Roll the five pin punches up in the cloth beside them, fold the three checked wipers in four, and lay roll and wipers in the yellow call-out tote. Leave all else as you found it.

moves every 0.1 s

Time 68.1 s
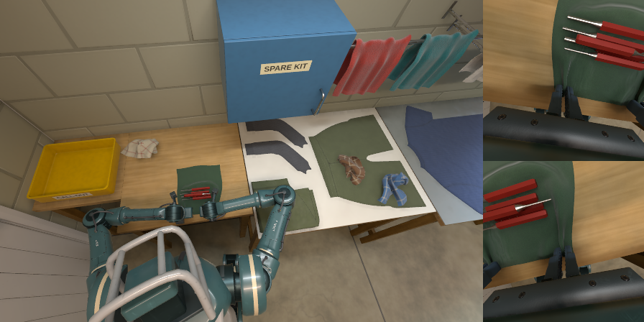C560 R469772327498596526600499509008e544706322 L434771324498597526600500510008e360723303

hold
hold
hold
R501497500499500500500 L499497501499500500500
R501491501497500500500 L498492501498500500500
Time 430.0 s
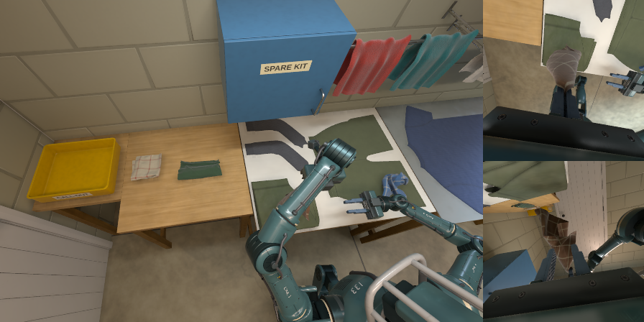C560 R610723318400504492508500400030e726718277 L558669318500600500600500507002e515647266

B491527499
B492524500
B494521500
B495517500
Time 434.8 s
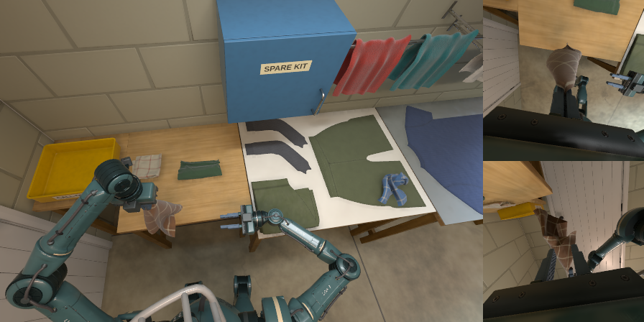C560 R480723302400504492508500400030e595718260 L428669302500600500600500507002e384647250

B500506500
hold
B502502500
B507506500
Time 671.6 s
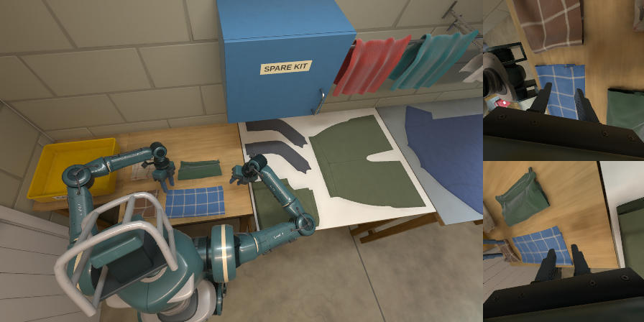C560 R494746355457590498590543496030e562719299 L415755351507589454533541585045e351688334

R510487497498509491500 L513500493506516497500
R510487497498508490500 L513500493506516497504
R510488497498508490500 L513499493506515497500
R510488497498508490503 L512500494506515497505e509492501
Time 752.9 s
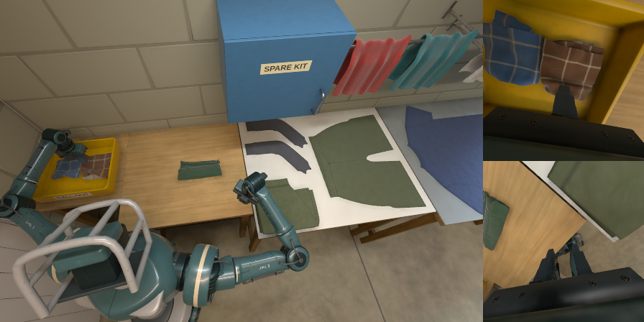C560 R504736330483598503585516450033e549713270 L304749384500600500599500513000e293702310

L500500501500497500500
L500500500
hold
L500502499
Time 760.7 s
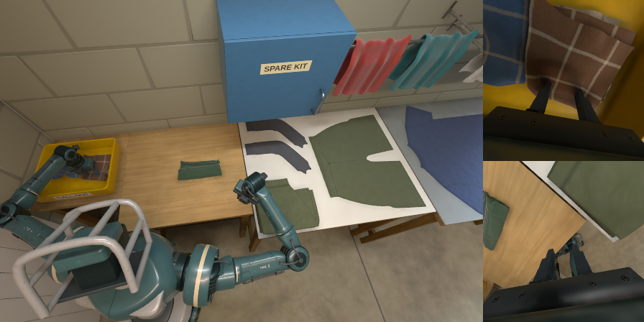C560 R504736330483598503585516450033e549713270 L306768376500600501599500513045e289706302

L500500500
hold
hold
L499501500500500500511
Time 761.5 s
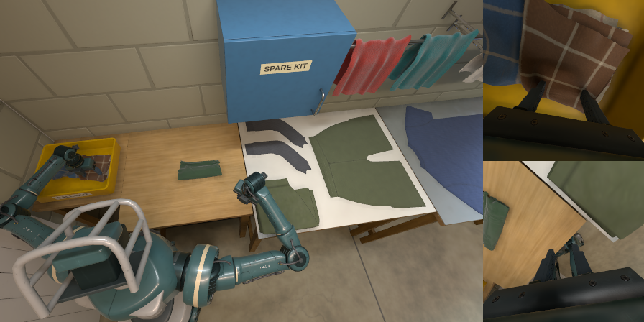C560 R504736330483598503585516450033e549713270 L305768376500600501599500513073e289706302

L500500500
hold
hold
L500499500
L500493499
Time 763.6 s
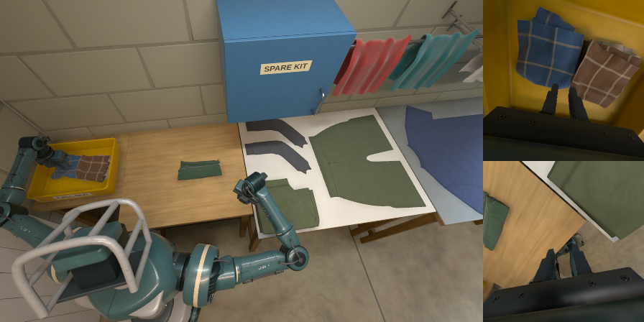C560 R504736330483599503585516450033e549714271 L279753377500600500599500513017e290703302

L479512500500500500479
L481513500
L483513499
L489513498
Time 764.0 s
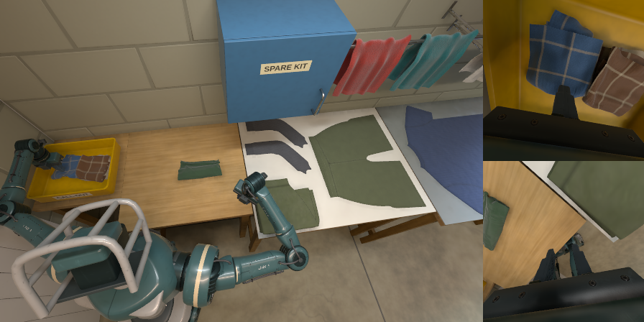C560 R504736330483598503585516450033e549714271 L271759377500600500599500513000e290704304

L496513497
L499514495
L500513495
L500511496
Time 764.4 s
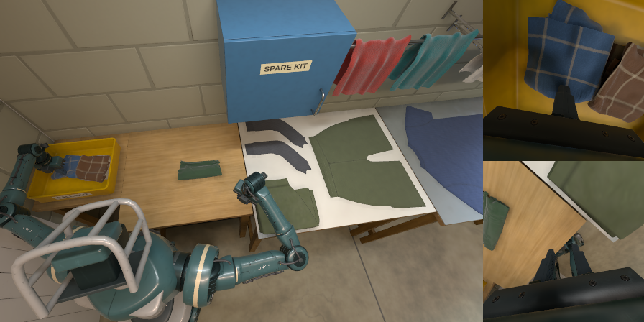C560 R504735330483598503585516450033e549714271 L271765375500600500599500513000e290705302

L500508498
L500507498
L500507498
L500507497
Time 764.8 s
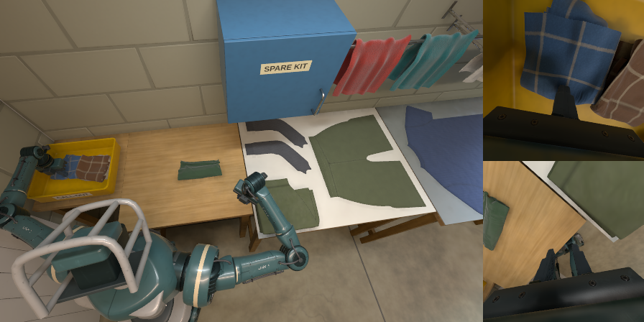C560 R504736330483598503585516450033e549714271 L270768374500600500599500513000e289706301

L500507497500500500510
L499504498
L498501499500500500520
hold
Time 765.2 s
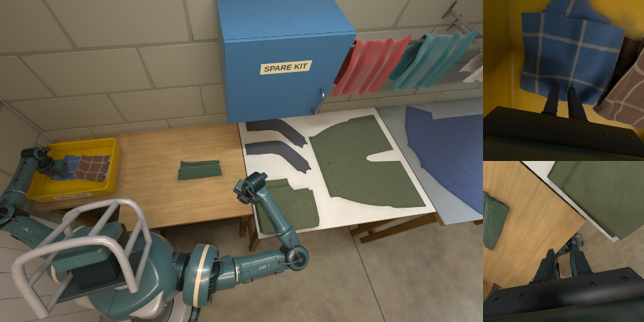C560 R504736330483598503585516450033e549714271 L270770373500600500599500513017e289706301

L498501500500500500513
L498501499
L498500499500500500511
L498500499
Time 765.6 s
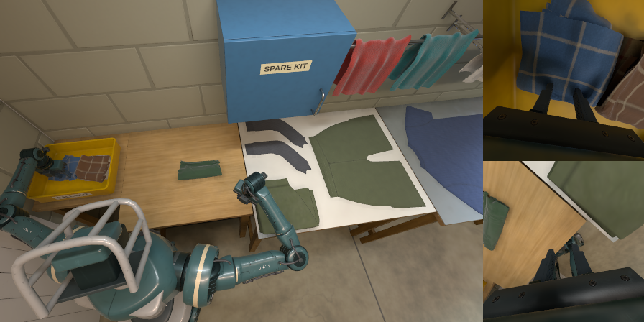C560 R504736330483598503585516450033e549714271 L269770373500600500599500513040e289706301

L498500500500500500511
L498500500
L498500499500500500511
L498501499
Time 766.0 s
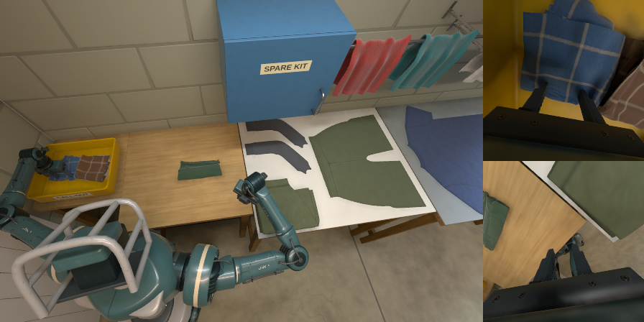C560 R504736330483598503585516450033e549714271 L268770373500600500599500513059e289706301

L498501499500500500511
L498501499
L498499499500500500504
L499492499
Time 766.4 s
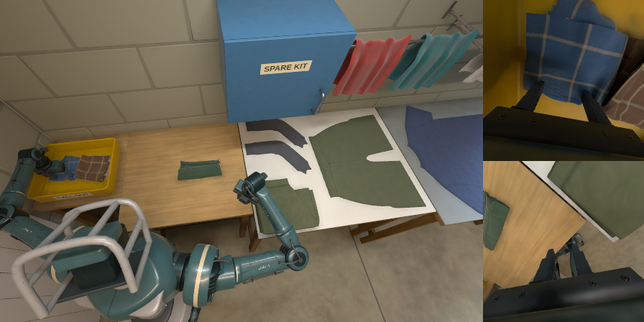C560 R504736330483598503585516450033e549714271 L267769372500600500599500513072e289706300

L500483500500500500493
L505477502
L510475502500500500492
L511474502
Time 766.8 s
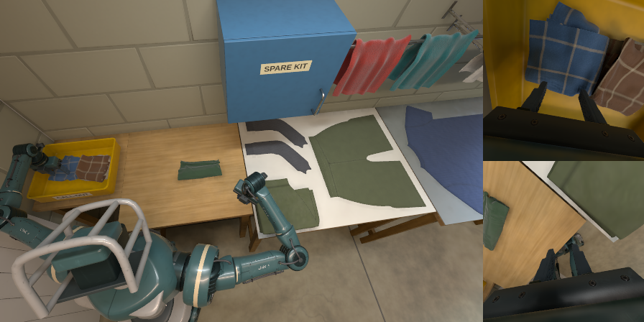C560 R504736330483598503585516450033e549714271 L270759373500600500599500513062e288704300

L511474503500500500494
L512474503
L511476503
L507486501
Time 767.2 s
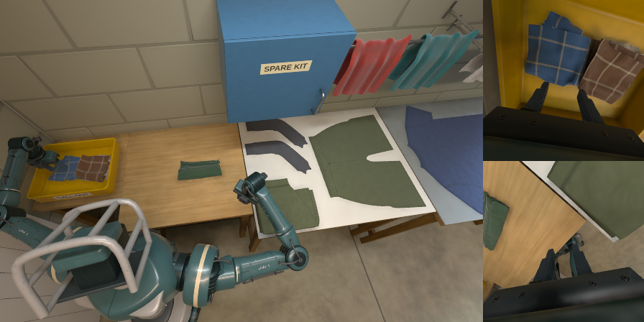C560 R504736330483598503585516450033e549714271 L275748374500600500599500513056e289703300

hold
L500500500
hold
R500500500500500500503 L501499500
R499500502500503500500 L508494501500504500500
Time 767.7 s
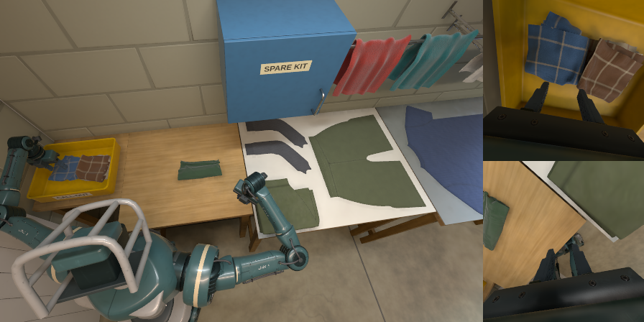C560 R504736330483598503585516450036e549714271 L275748374500600500599500513056e289703300

R497500504499505499500e499499506 L515488501500509500500
R496500506499506499500e498497509 L520486501500511500500
R495499507499507499500e498498510 L522486501499511500497
R494500508499507499500e497498512 L524487502499510499500e502494504
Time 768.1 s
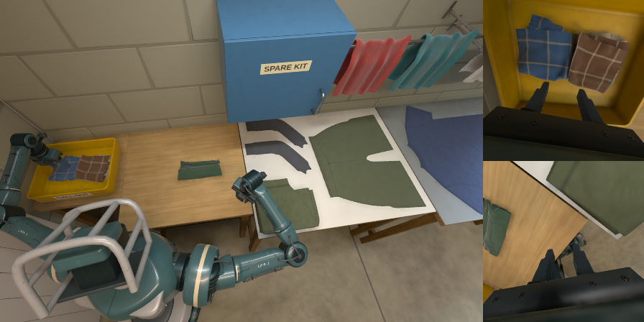C560 R502735332485599503580514442036e548713274 L283742374500600500600500499053e289702301

R493500510499506499500e496498514 L527488503500511499500
R492500511499506499500e496497514 L529490502500511499500
R491501512499506499500e496495514 L530492501499511500500
R491501513499506499500e495493515 L532493502499510500500
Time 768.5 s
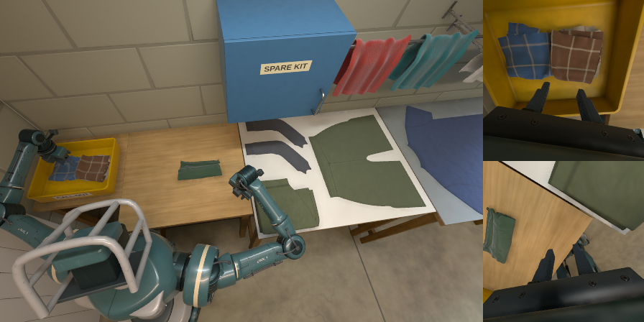C560 R499736337487599503575512435036e547712280 L296738375501600499598499482053e290700302

R490501514499506499500e495493515 L535494502500510499497
R490501515499506499500e494493516 L536497502500511499500
R490502516499506499500e493493517 L537498502499511499500
R489503516499506499500e493495516 L538500502499510499500
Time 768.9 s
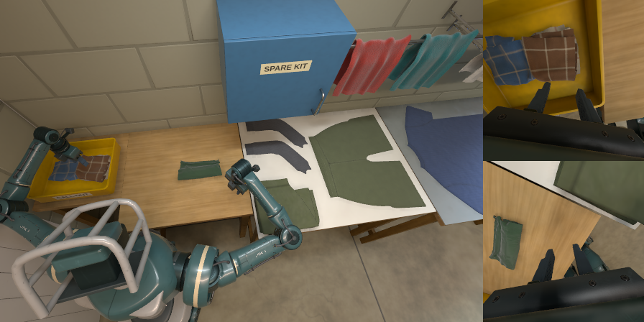C560 R494736343489599502569509428036e544709288 L312736376501600498594498467050e291699306

R489503517499507499500e491494518 L539500503500510500500
R489503517499507499500e491496517 L540501503500511500500
R489504518499506499500e491496516 L541503503499511499497
R489505518499506499500 L541504503499510499500
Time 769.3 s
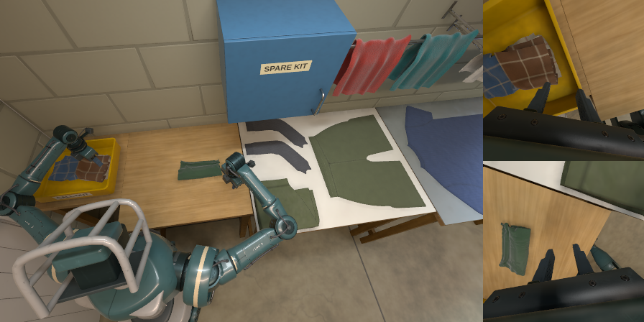C560 R490738351491600501561506421036e540707295 L330737377501600498588498452047e295699313

R489506518500506499500 L542504503500511499500
R489507518499506499500 L542503503500511499500
R490507518499506499500 L542503503500510500500
R490508518499506499500 L541504504500510500500
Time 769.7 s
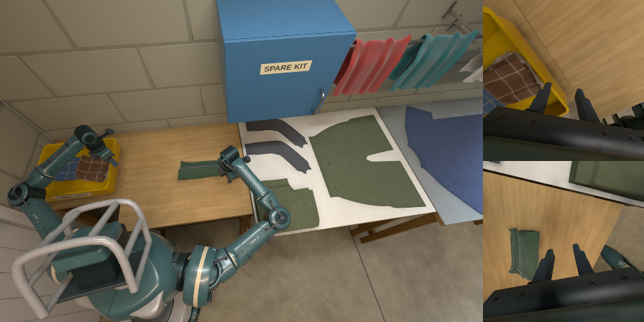C560 R485741359493600500554504416036e534707303 L348738378501600497579497438047e302699322

R490508518499506499500 L541505504499511499497
R490509518499506499500 L541506503499511499500
R491509518500506499500 L540506504500510499500
R491510517500507499500 L540506504500511499500
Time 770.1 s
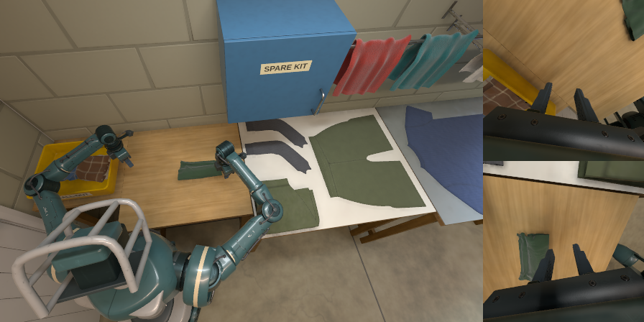C560 R481745367494600499546502411036e528708310 L366741379502600496568496427044e311700331

R491511517499507499500 L540507504500511500500e524499518
R492511516499506499500 L538508504500510500500
R493510515499506499500 L537508503500510499497
R493510515499506498500 L536509503500511499500
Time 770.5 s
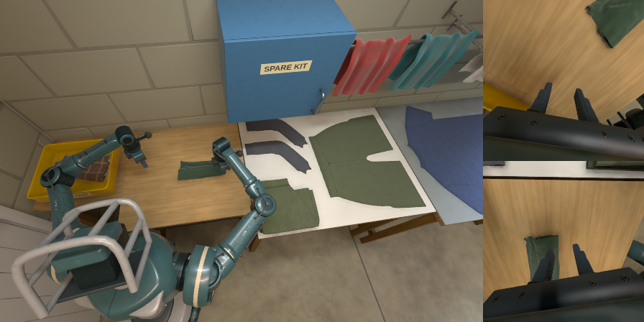C560 R478749373496600498538500407036e522709315 L381743380501600495557495418044e323701339

R493511515499506499500 L536510504500511499500
R494511514500506499500 L534511504500510500500
R495511513500506499500 L533511503500510500500
R495510511499506499500 L531512502500511499500
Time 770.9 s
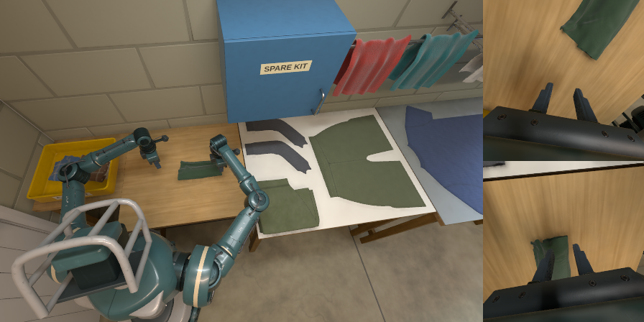C560 R475754380497600497528497404036e516710319 L399749382501600495541495409041e335703344

R495509511499506499500 L530513503499511499497e526503508
R496508510499507499500 L529513503499510499500e526503507
R497508509499507499500 L527512502500510499500e524502506
R496507507499506499500 L525513502500511500500e523504504
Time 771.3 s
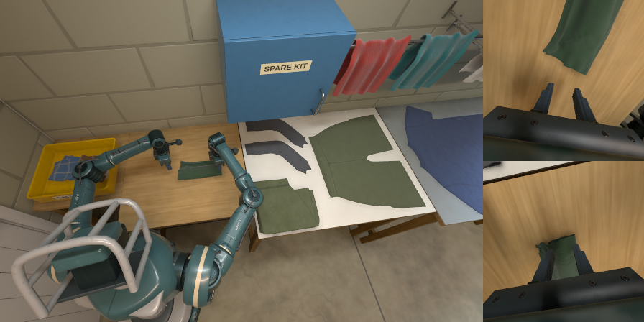C560 R473758385499600495518495402036e511712323 L412755383501600493525493404038e346704347

R497506506499506498500 L524512502500511500500
R498505506499506498500 L522512502500510499500
R499504504499506499500 L519512502500509499500
R499502502 L512507501500506499500
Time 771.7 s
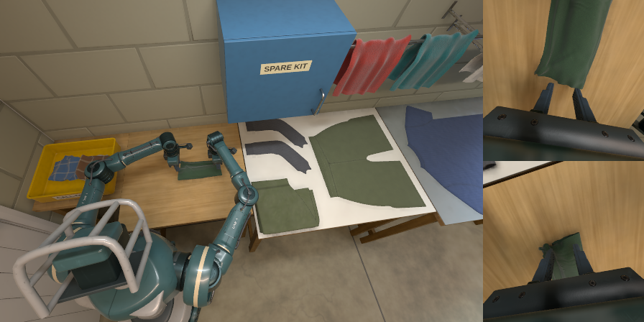C560 R472760387500600493508493401036e507712325 L421760383500600493510493401038e356707348

hold
hold
hold
R498508503 L500508501
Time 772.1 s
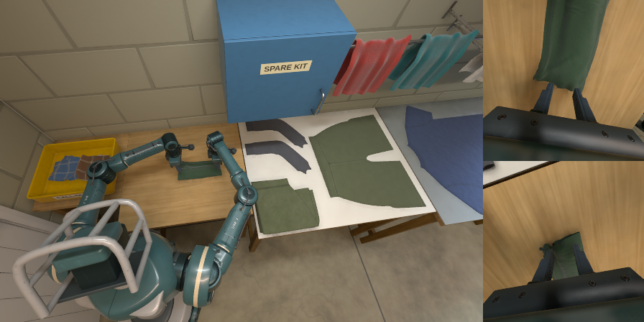C560 R472760387500600493508493401036e506712325 L422760383501600493508493401038e357707348

R495516507 L499516501
R492520508 L499520501
R493518507 L500518501
R496513504 L500513500
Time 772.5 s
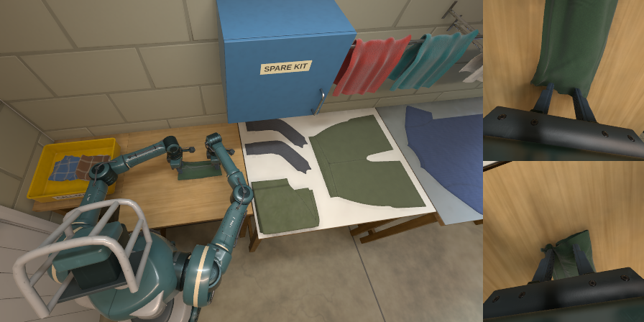C560 R470767390500600493508493401036e501715326 L422767384501600493508493401038e357711348

R499508502 L500508500
R500506500 L500506500
R500505500 L500506500
R500505500 L500505500
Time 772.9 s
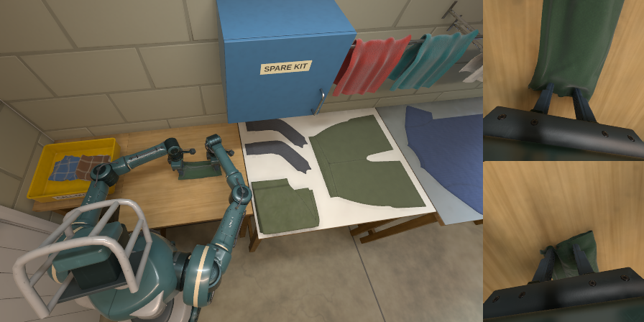C560 R469771391500600493508493401036e501716326 L422771384501600493508493401038e357713348

R500505500 L500505500
R500504500 L500503501500500500497
L500502501500500500496
hold
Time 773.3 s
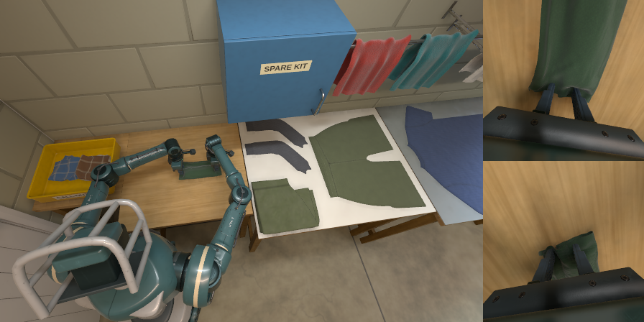C560 R469772391500600493508493401036e501716326 L422772384501600493508493401034e358713348

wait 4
L500502500
R501503499500500500496 L500502499500500500497
hold
R500503498499500500493 L500502499499500500494
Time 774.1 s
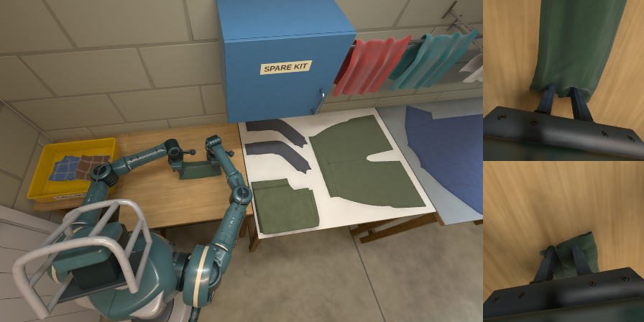C560 R469772391501600494508494400032e501716326 L422772384501600494508494401031e357713348

L500502498
R500502498499500500497 L500502498500500500497
L500502498
R501502498500500500496 L500502498500500501497
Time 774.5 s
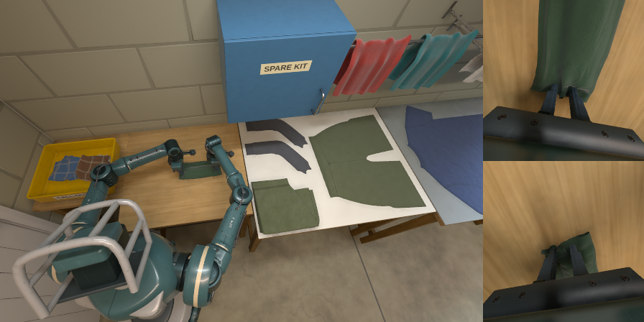C560 R469772390501600493508493401025e501716326 L422772383501600494508494401023e357713348

R501502498
R500502498500500500497 L500502498499500500496
R500502498 L500502498
R501502498499500500496 L500502498500500500497
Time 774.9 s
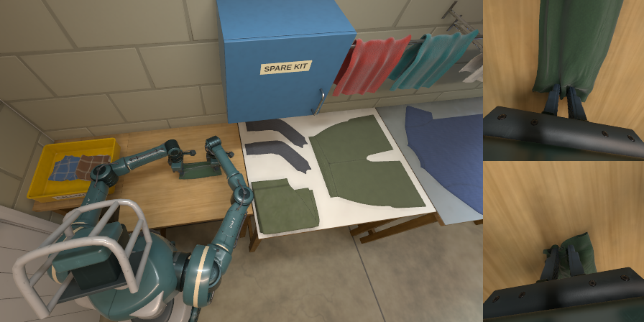C560 R469772389501600494508494401018e502717326 L422772382501600493508493401017e357714348

R501502498 L500502498
R501502498500501500496 L500502498500500500496
L500502498
R501502499500500500497 L500502498500500500497
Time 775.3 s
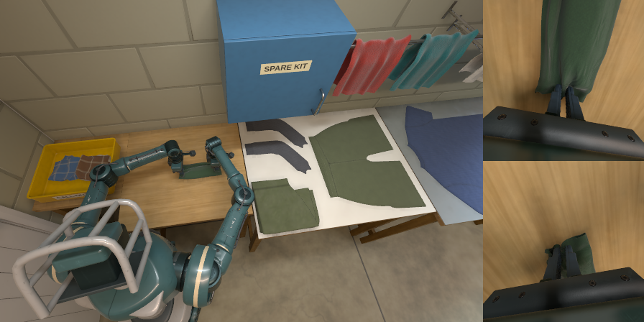C560 R469772389501600494507493400011e503717325 L422772382501600494508494401010e356714348

R500502498 L500502498
R500502498499500500497 L500502498
R501502498 L500503498
R501502498 L500503498499500500497
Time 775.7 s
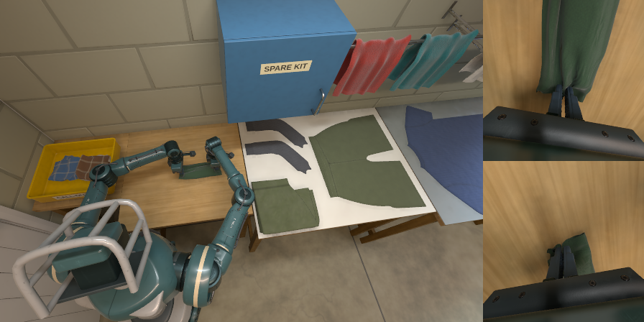C560 R469772388500600493508493401004e504717325 L422772381501600494508494401008e356714348

R501502498500500500503 L500503498499500500505
L500503498499500501508
hold
L500503499500500500490
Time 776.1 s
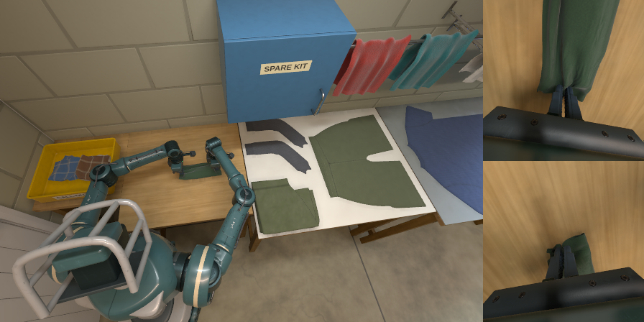C560 R469772388500600493508493401005e504717325 L422772381500600493508493401007e356714348

hold
hold
hold
hold
hold
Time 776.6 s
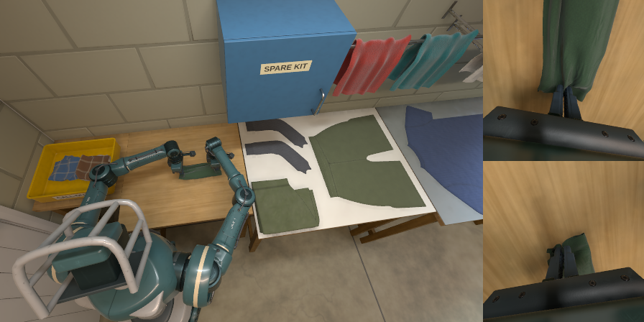C560 R469772388500600493508493401005e504717325 L422771381501600494508493401005e356713348

hold
hold
hold
hold
hold
hold
hold
hold
hold
L500505500
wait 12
